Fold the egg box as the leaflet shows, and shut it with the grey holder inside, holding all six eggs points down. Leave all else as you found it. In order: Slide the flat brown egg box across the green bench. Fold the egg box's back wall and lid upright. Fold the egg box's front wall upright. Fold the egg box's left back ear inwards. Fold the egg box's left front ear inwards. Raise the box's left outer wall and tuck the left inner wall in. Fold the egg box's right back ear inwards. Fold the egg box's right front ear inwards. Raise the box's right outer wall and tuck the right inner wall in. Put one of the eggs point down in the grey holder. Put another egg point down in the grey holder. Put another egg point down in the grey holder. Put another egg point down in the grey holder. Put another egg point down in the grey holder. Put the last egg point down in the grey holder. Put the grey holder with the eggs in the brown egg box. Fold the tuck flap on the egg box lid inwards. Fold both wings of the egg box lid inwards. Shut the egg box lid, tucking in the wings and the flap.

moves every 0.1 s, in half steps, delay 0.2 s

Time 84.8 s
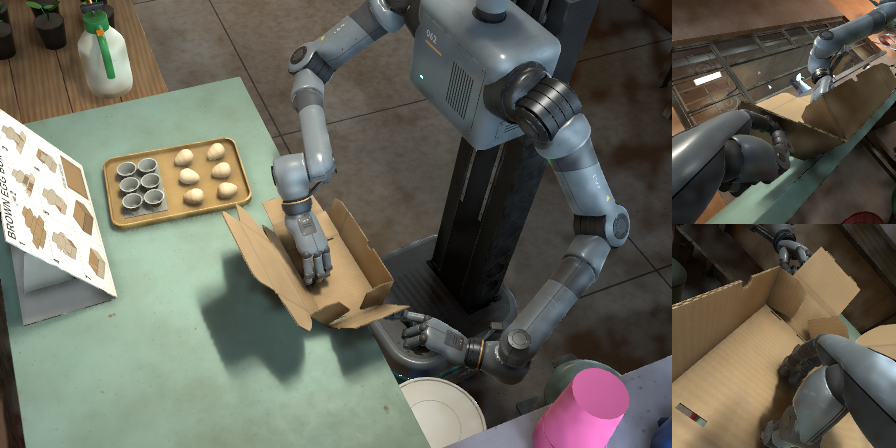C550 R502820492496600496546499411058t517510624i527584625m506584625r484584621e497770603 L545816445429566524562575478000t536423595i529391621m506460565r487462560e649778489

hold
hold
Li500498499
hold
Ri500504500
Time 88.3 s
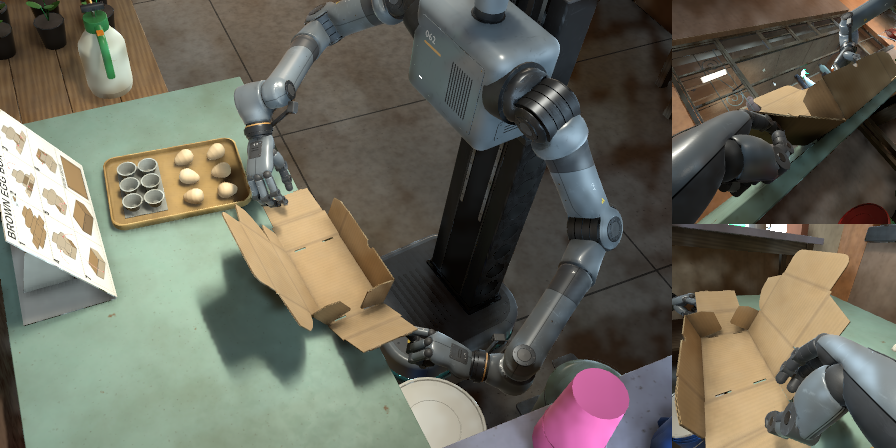C550 R484802529551583477466495406034t517522623i526572624m506572625r485572621e507767644 L551826440426564519562577484000t536423595i530390620m506460565r487462560e647781491

R477506493500530476500
R477504493500528476500
R477504493500528476500
R478506491500528476500
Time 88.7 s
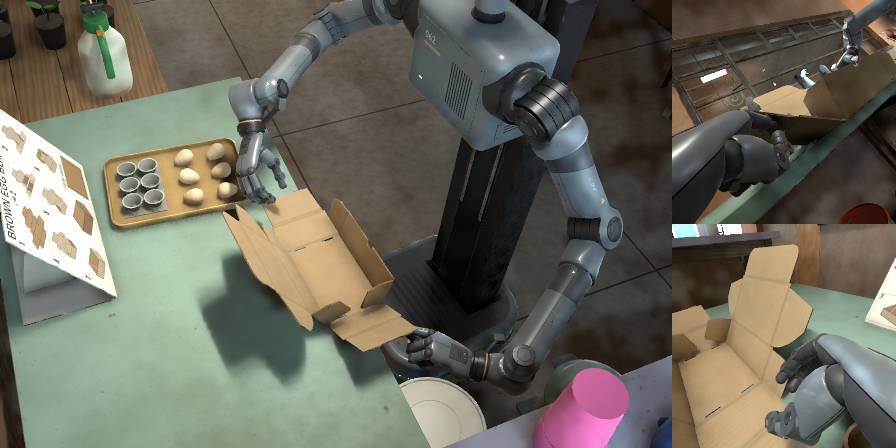C550 R479801529559573465446503416034t517522623i526572624m506572625r485572621e509768645 L551826440426564519562577484000t536423595i530390620m506460565r487462560e647781491

R478506491500530476500
R478504491500530476500
R478504491500530476500
R481506488500530476500
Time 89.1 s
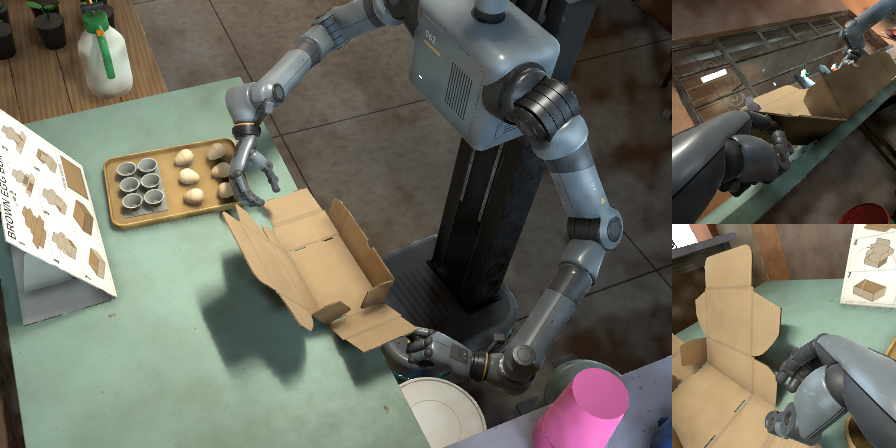C550 R474802527563562452431515429034t517522623i526572624m506572625r485572621e511771643 L551826440426564519562577484000t536423595i530390620m506460565r487462560e647781491

R485510481500528476500
R487514475500528476500
R488514471500528476500
R496516462500526479500
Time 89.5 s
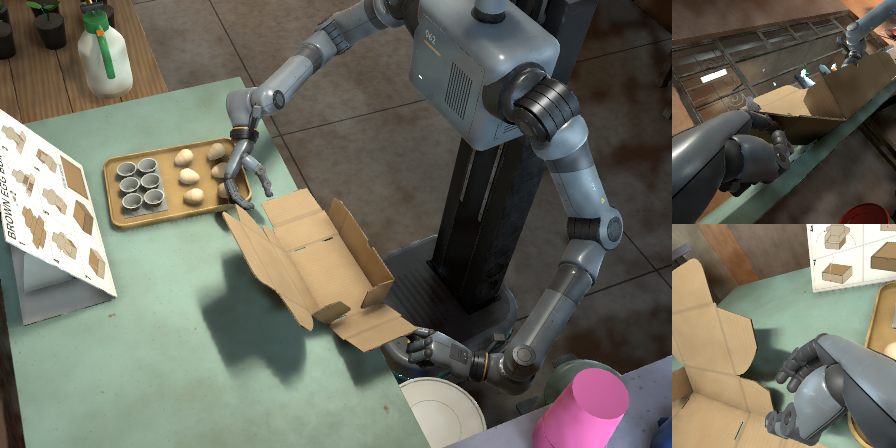C550 R470803524561550439422529445034t517522623i526572624m506572625r485572621e512774641 L551826440426564519562577484000t536423595i530390620m506460565r487462560e647781491

R521520443501518487500
R539522428500508494500
R546520426
R544518432
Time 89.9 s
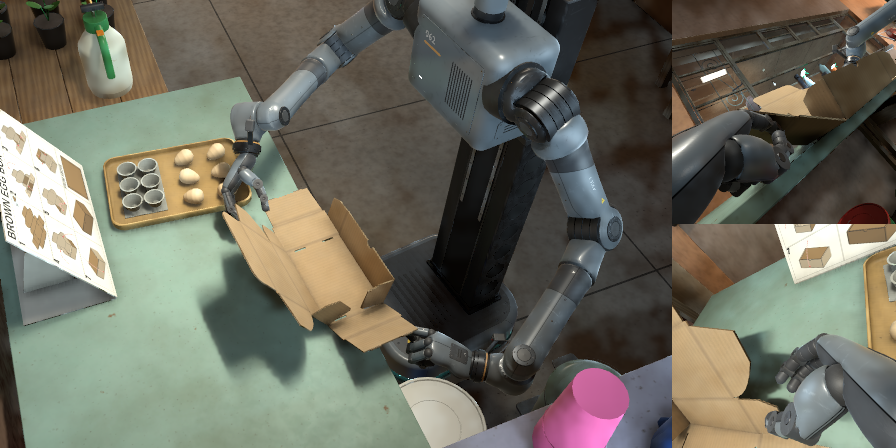C550 R470806514557542429418541459034t517522623i526572624m506572625r485572621e515779634 L550826440426564519562577484000t536423595i530390620m506460565r487462560e647781491

R538516442 L500500500
R531512456
R517504475
hold
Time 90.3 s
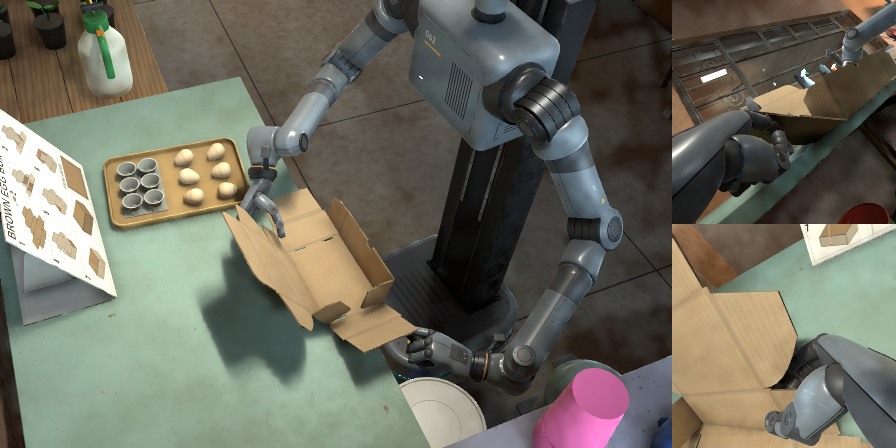C550 R479810500556541428419542460034t517522623i526572624m506572625r485572621e517785624 L551826440426564519562577484000t536423595i530390620m506460565r487462560e647781491

hold
hold
hold
hold
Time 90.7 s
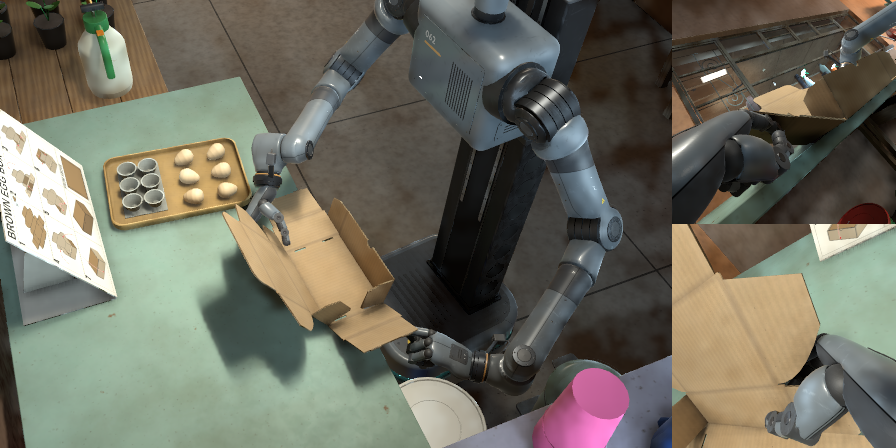C550 R481811497556541428418542460034t517522623i526572624m506572625r485572621e518786621 L551826440426564519562577484000t536423595i530390620m506460565r487462560e647781491

L503498503
hold
L501498501
hold
hold
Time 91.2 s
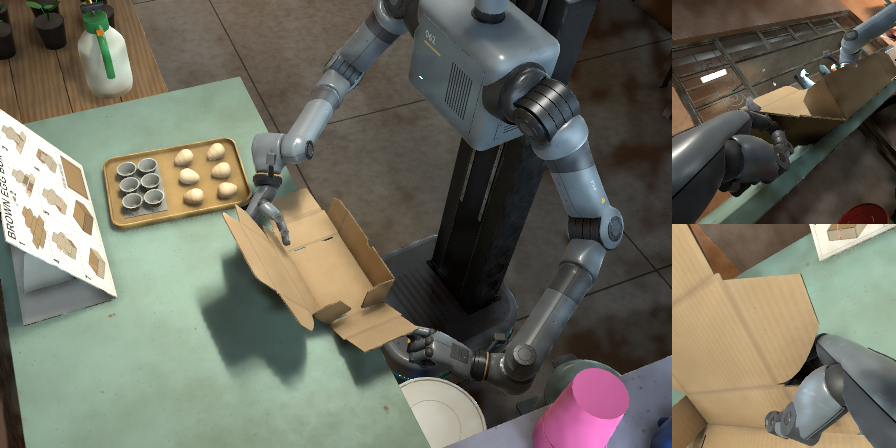C550 R481811497556541428418542460034t517522623i526572624m506572625r485572621e518786621 L551826441426564519562577484000t536423595i530390620m506460565r487462560e648781492

Rt500503500i500498500m500497500r500496500
Rt500506500i500496500m500495500r501494500
Rm500495500
Rt500504500i500496500m500495500r501494499
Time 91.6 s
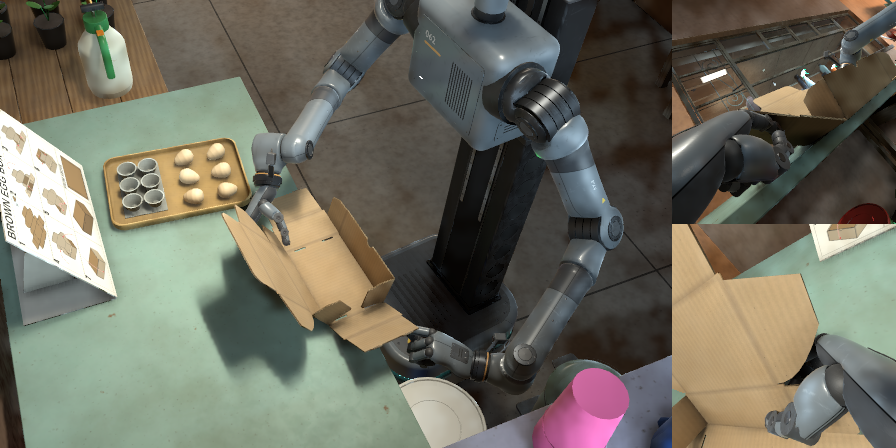C550 R481811497556541428418542460032t517523623i526572624m506571625r485571621e518786621 L551826441426564519562577484000t536423595i530390620m506460565r487462560e648781492

Rt500503500i500496500m500495500r501494500
Rt500503500m500495500r501494500
Rt500503500i500496500m500495500r500495500
Rt500504500i500496500m500495500r501494500
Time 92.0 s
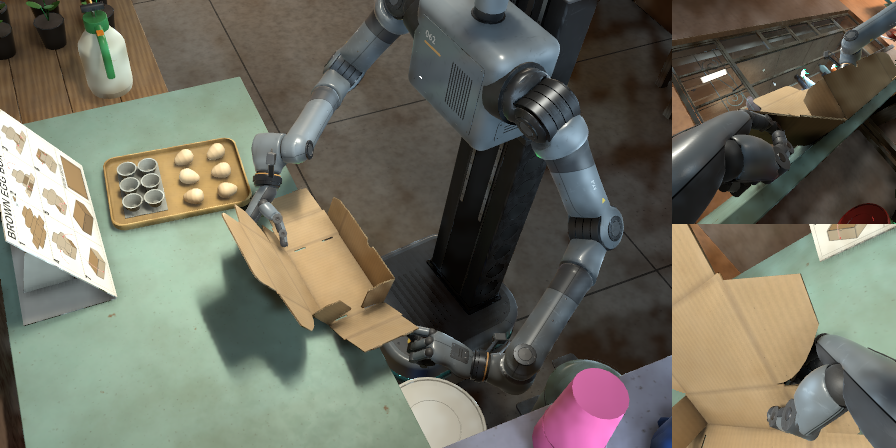C550 R481811497556541428418542460021t517528623i525566624m506565625r486563621e518786621 L551826441426564519562577484000t536423595i530390620m506460565r487462560e648781492

Rt500504500m500494500r501494500
Rt500504500i500496500m500494500r500494500
Rt500504500i500496500m500494499r500495500
Rt500504500i500496500m500494499
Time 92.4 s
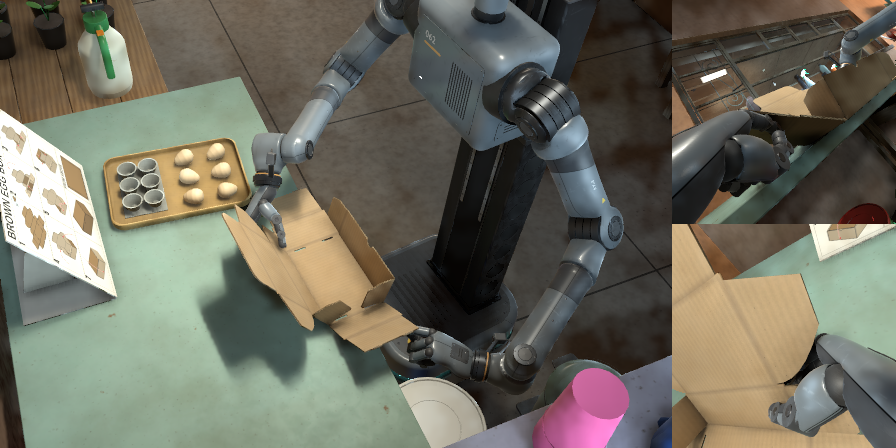C550 R481811497556541428418542460011t517532624i525562624m506558625r487556621e518786621 L551826441426564519562577484000t536423595i530390620m506460565r487462560e648781492

Rt500504500i500496500m500496500
Rt500504500i500496500m500497500
Rt499500500i500496500m500501500
Rt500499500i500496500
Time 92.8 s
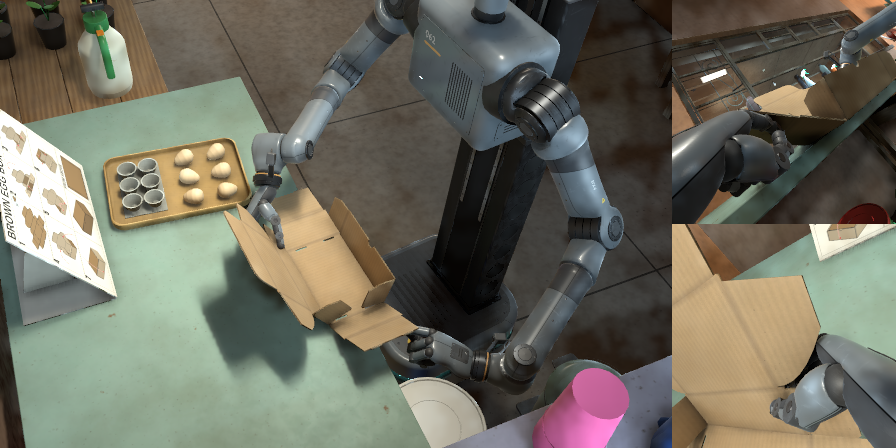C550 R481811497556541428418542460002t517536624i524558624m506553625r487552621e518786621 L551826441426564519562577484000t536423595i530390620m506460565r487462560e648781492

Ri500495500
Rt501510498i500497499m500497499r500497500
Rt503525490i499489495m500492497
Rt505538480i499483490m500488494
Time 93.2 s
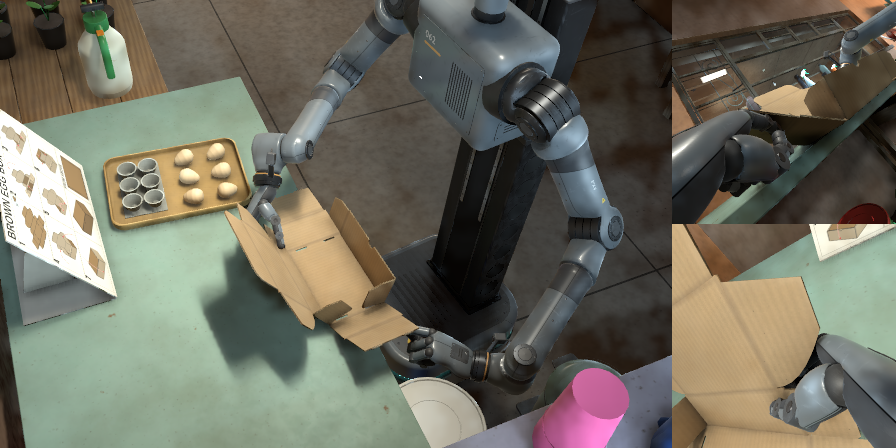C550 R481811497556541428418542460002t517535624i524554625m506554625r487552621e518786621 L551826441426564519562577484000t536423595i530390620m506460565r487462560e648781492

Rt506538478i498479488m500488493r501492496
Rt506537479i498478488m500487493
hold
hold
